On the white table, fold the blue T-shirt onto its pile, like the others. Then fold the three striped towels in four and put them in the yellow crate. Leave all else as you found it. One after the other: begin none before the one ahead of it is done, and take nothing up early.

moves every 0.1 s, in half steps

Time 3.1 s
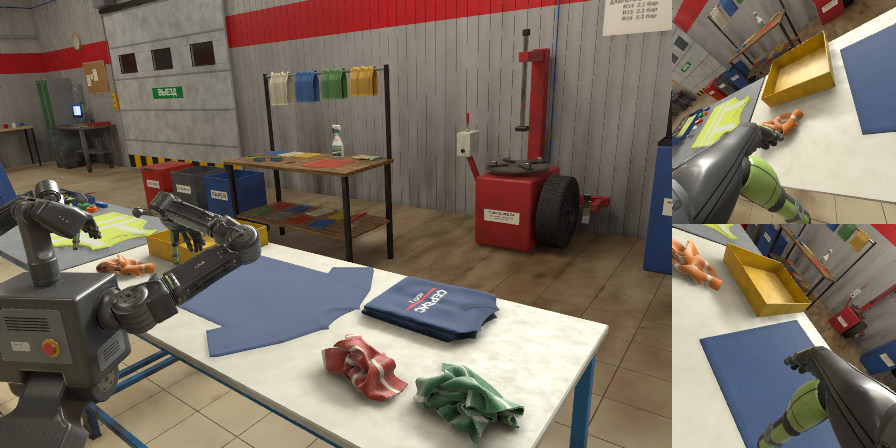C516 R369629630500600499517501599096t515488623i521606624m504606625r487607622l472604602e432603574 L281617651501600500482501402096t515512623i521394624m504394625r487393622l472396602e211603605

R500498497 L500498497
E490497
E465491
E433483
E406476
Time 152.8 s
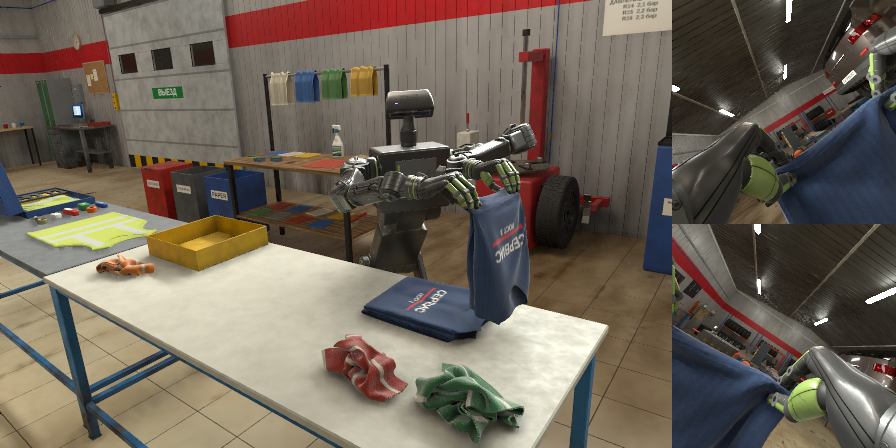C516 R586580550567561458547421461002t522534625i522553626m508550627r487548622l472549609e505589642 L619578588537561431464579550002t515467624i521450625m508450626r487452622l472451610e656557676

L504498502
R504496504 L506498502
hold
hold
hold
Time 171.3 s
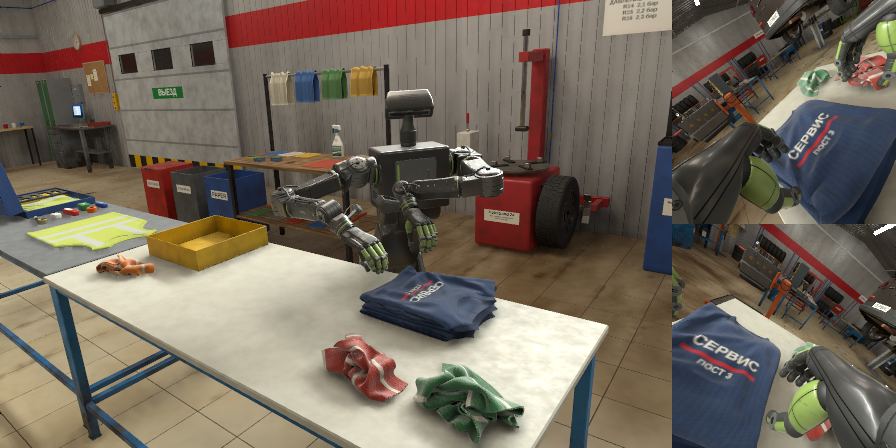C516 R525637599526596490568474432050t515514624i521579625m504580625r487580622l472582609e450601680 L562637639500596473461525588051t515486625i521420625m504420626r488421621l473418609e627591664

hold
hold
hold
L506500500
R504498502 L506500498
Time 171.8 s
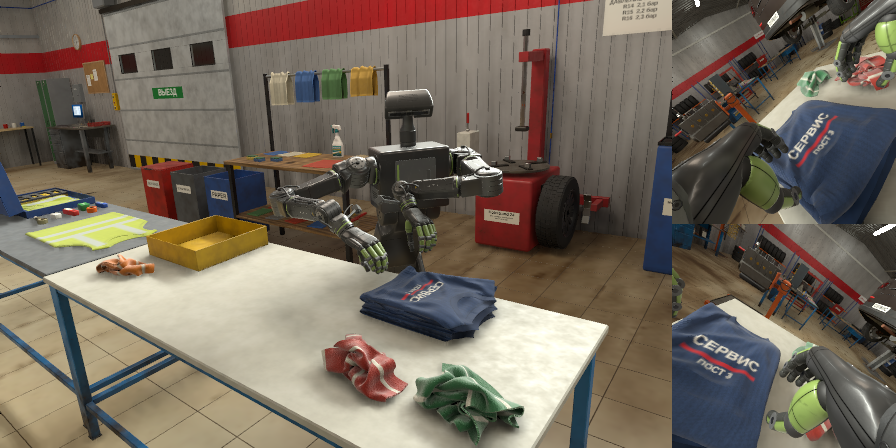C516 R525637599526596489568474432050t515514624i521579625m504580625r487580622l472582609e450601680 L562637639500596472461526588051t515486625i521420625m504420626r488421621l473418609e627591664

hold
hold
hold
R506488508502506504500 L536490502504502500500
R511480511504514506500e500494498 L572482500506504500500e574456506
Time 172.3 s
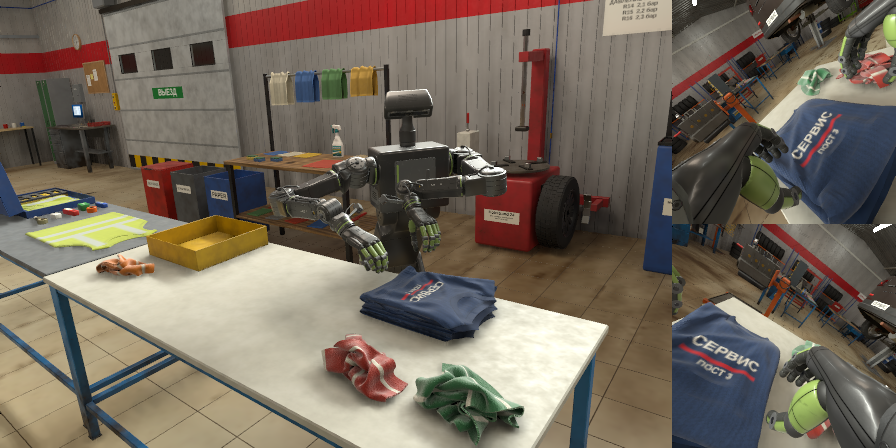C516 R525636600524596490567476429050t515514624i521579625m504580625r487580622l472582609e450601680 L567636638500597474462524589051t515486625i521420625m504420626r488421621l473418609e631591664

R515476515504516506500e500486496 L590478499508504500500e587424514
R515478515504516506500e500486496 L588478502508504500500e587436522
R511478515504514506500 L584480502508504500500e588466528
R511478513504514506500 L582480500508504500500e592478535
R513478513504516506500 L584480498508506500500
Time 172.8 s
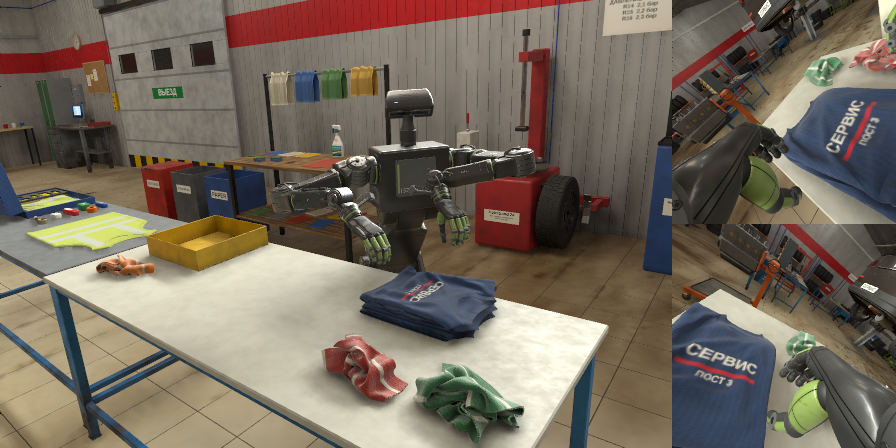C516 R528631603517598491557482419050t515514624i521579625m504580625r487580622l472582609e450598679 L590631638499598481466518592051t515486625i521420625m504420626r488421621l473418609e656577671

R513480513504516506500 L584482498508506500500
R513476513504514506500 L584480500508504500500
R513478515506514506500 L584480500508504500500
R513478513504516506500 L584478500506504500500
R511478513504516506500 L582480500506504500500
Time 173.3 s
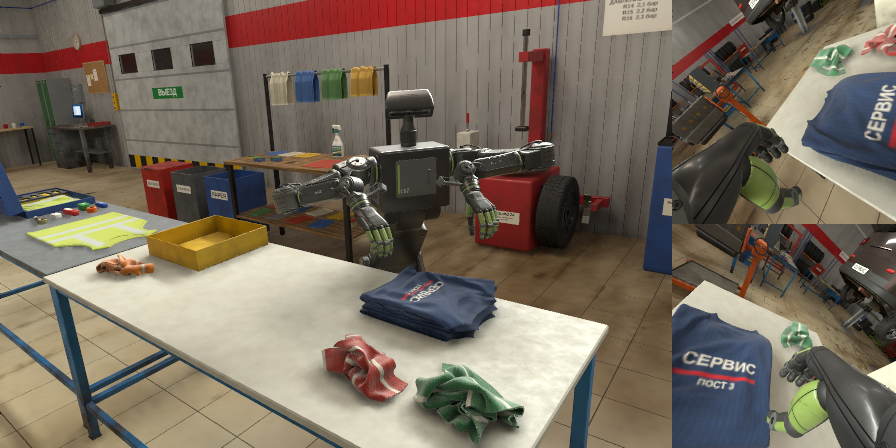C516 R531625606511599493545489411050t515514624i521579625m504580625r487580622l472582609e453597675 L613626637499599488471512595051t515486625i521420625m504420626r488421621l473418609e679575687

R513478513504514506500 L582480498508506500500
R513478513504514508500 L584480498508506500500
R511478513504516508500 L584480498506504500500
R511478513504516506500 L584480500506504500500
R513478513506514506500 L584480500508504500500
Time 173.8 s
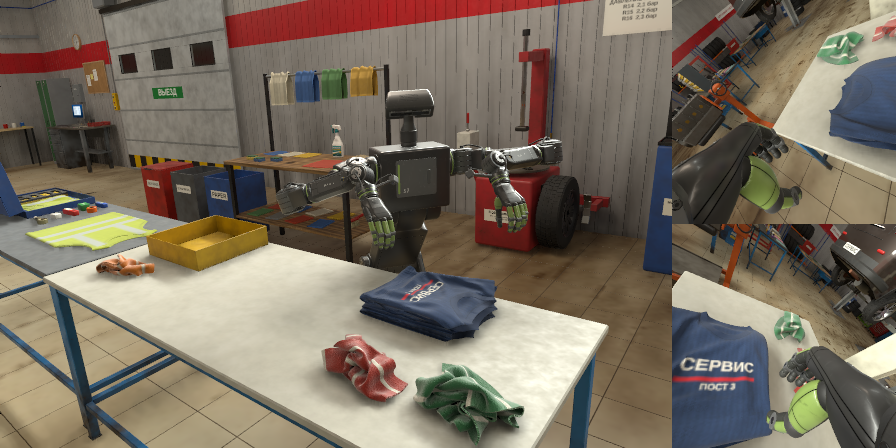C516 R534620609504600496532495405050t515514624i521579625m504580625r487580622l472582609e457596668 L637621637499600495475505597051t515486625i521420625m504420626r488421621l473418609e694576706

R511480513506514506500 L582480498508506500500
R511480513504516506500 L582480498506506498500
R511480513504514506500 L578482498506504498500
R506486508502508504500 L548488500504502500500e509496528
L514494501
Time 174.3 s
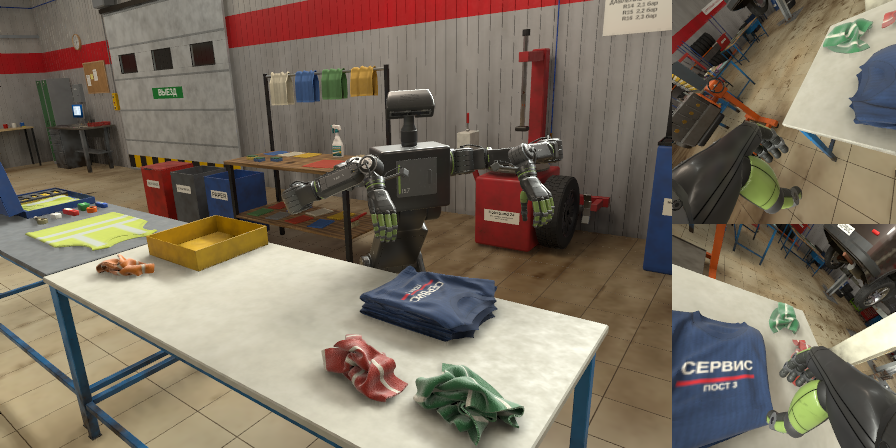C516 R536616612500600500521500402050t515514624i521579625m504580625r487580622l472582609e463595662 L655617636499600500479500598051t515486625i521420625m504420626r488421621l473418609e699577719

hold
hold
hold
R500498504
L498498504
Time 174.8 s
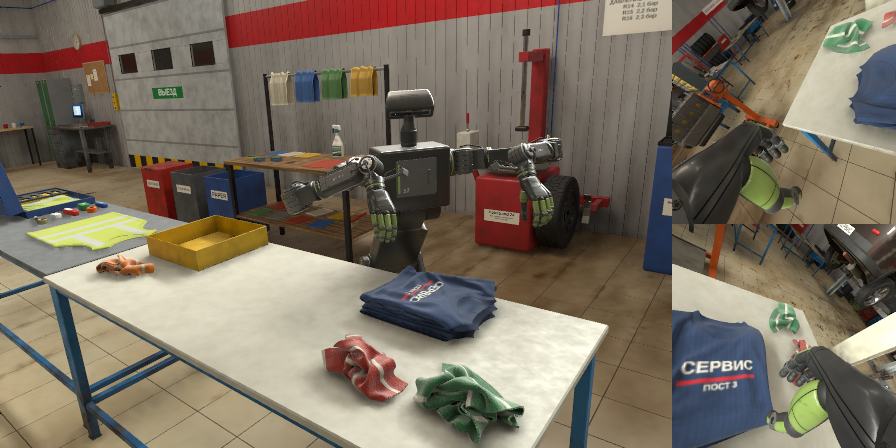C516 R536616612500600500521500402050t515514624i521579625m504580625r487580622l472582609e463595662 L654617636499600500479500598051t515486625i521420625m504420626r488421621l473418609e699576719

L496498504
hold
hold
hold
B500501498
B501506491
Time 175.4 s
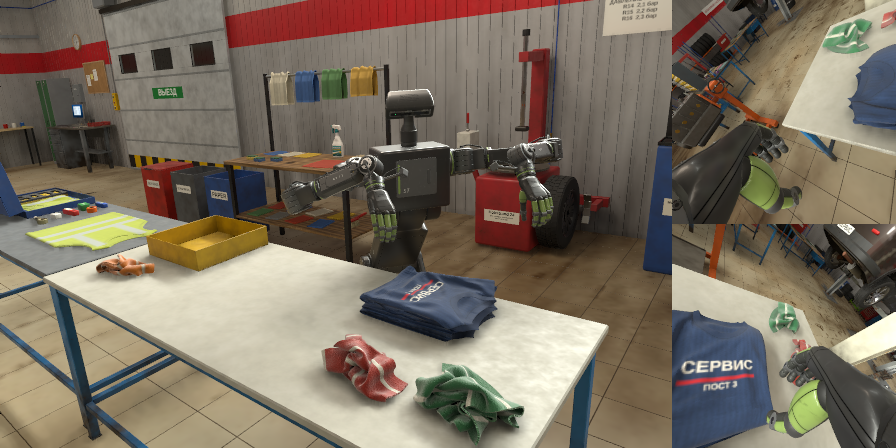C516 R536616612500600500521500402050t515514624i521579625m504580625r487580622l472582609e463595662 L653617636499600500479500598051t515486625i521420625m504420626r488421621l473418609e699576719

B503513480
B504520469
B505526460
B507532452
B508536444
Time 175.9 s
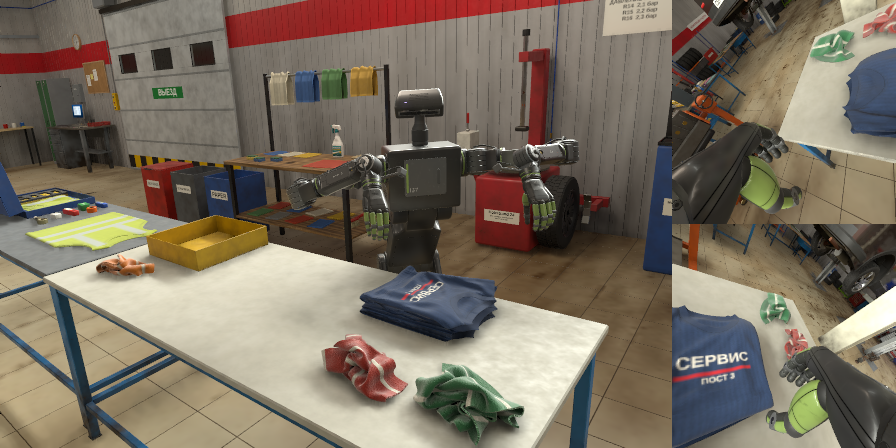C516 R531616618500600500507500400050t515514624i521579625m504580625r487580622l472582609e466595676 L651617625499600500494500600051t515486625i521420625m504420626r488421621l473418609e707576703

B509541436
B511544430
B512547426
B512548423
B512550421
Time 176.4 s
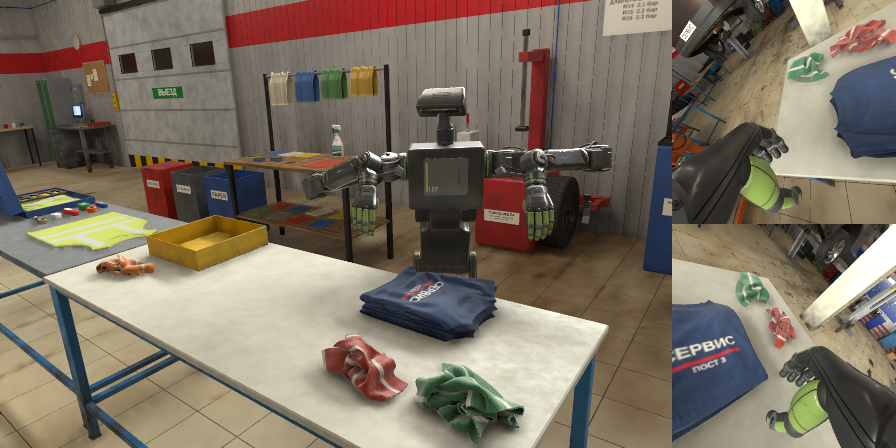C516 R524616630500600500479500402050t515514624i521579625m504580625r487580622l472582609e477595703 L642617604499600500522500598051t515486625i521420625m504420626r488421621l473418609e717576664

B513550422
B513549423
B512547425
B511545429
B510542435
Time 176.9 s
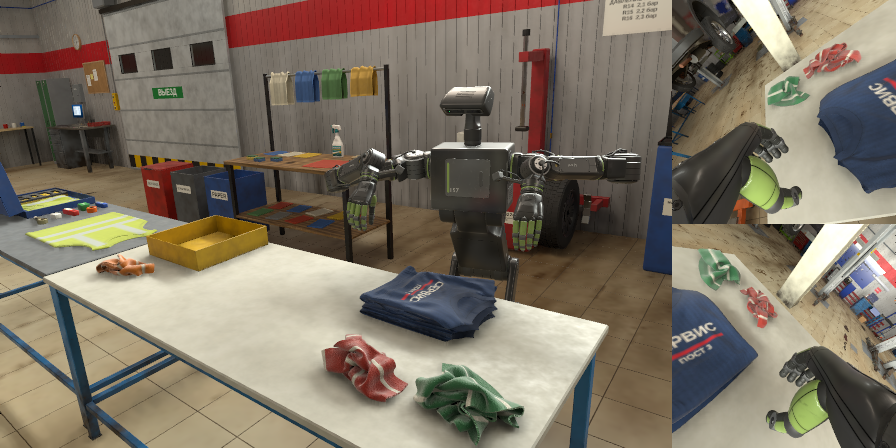C516 R522616644500600500452500412050t515514624i521579625m504580625r487580622l472582609e497595728 L627617585500600501548500588051t515486625i521420625m504420626r488421621l473418609e715576622

B508537441
B507532450
B506527457
B504521467
B503515477
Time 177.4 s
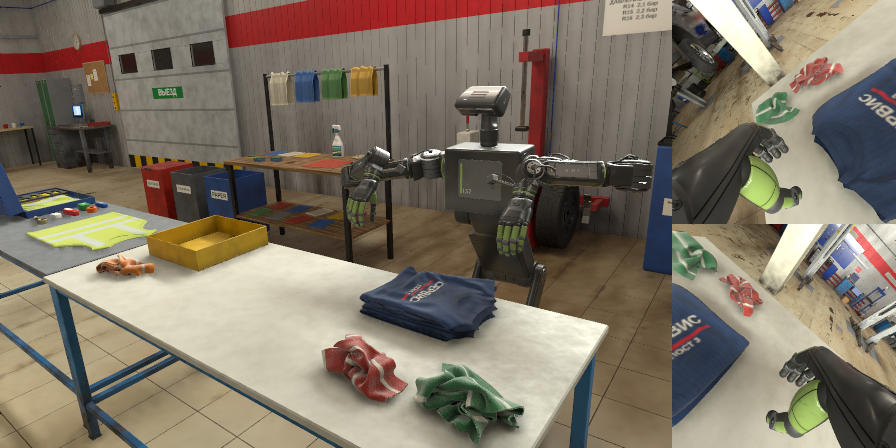C516 R522616652500600500438500421050t515514624i521579625m504580625r487580622l472582609e513595741 L615617577500600501562500578051t515486625i521420625m504420626r488421621l473418609e708576596

B502508488
hold
hold
hold
hold
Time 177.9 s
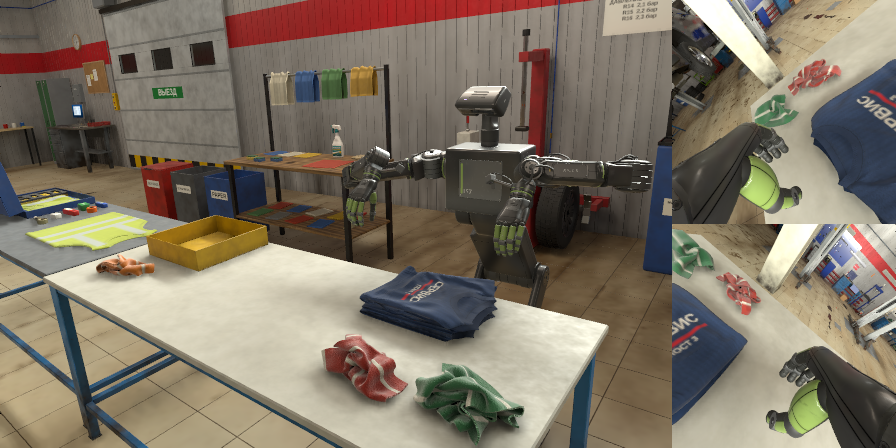C516 R521616654500600500437500422050t515514624i521579625m504580625r487580622l472582609e515595742 L614617577500600500563500578051t515486625i521420625m504420626r488421621l473418609e707576593

hold
E501500
E515500
E539500
E558500
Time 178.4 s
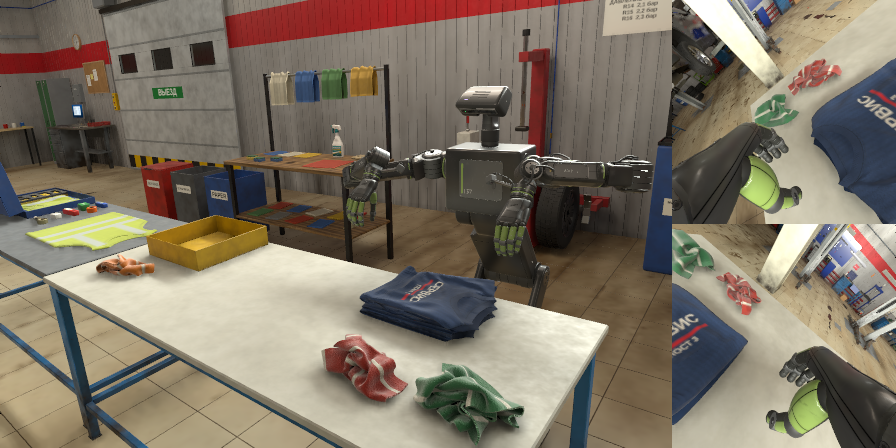C516 R522616653500600500437500422050t515514624i521579625m504580625r487580622l472582609e515595742 L614617577500600501563500578051t515486625i521420625m504420626r488421621l473418609e707576593

E558500
hold
hold
hold
hold
hold
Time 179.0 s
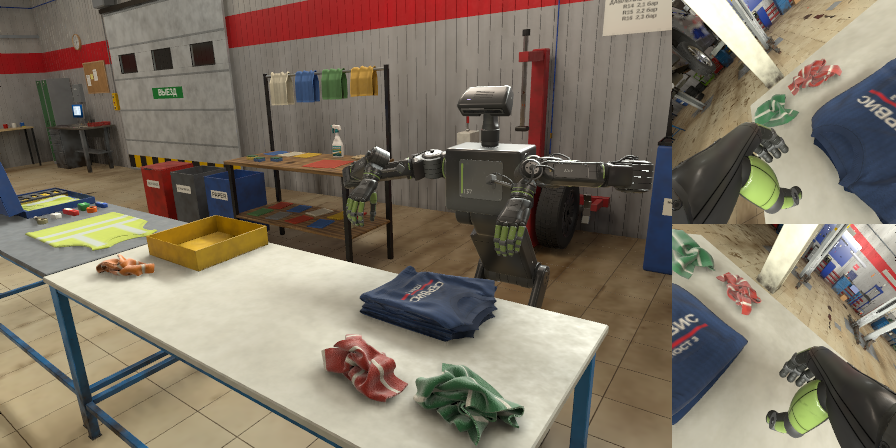C516 R522616653500600500437500422050t515514624i521579625m504580625r487580622l472582609e515595742 L614617577500600501563500578051t515486625i521420625m504420626r488421621l473418609e707576593

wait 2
B500500499
B502500491
B506501479
B509503466
B512504455
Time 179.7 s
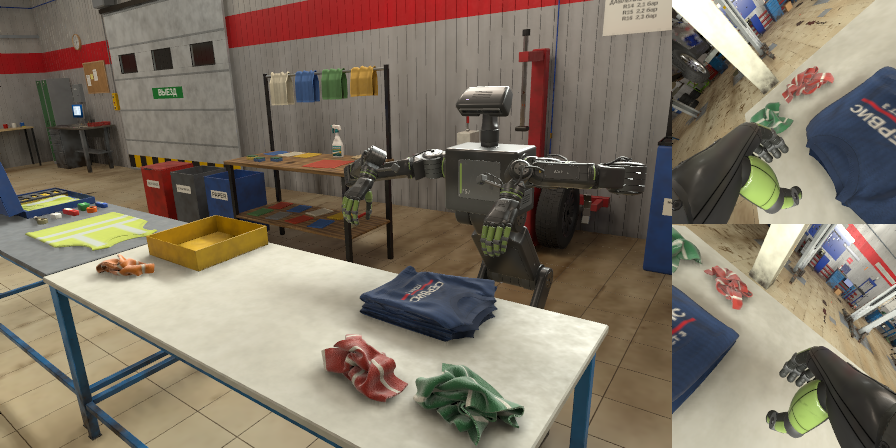C516 R517616660500600500431500427050t515514624i521579625m504580625r487580622l472582609e516595747 L603617577500600501569500573051t515486625i521420625m504420626r488421621l473418609e699576588

B515504444
B517505436
B518505430
B519505427
B519505426
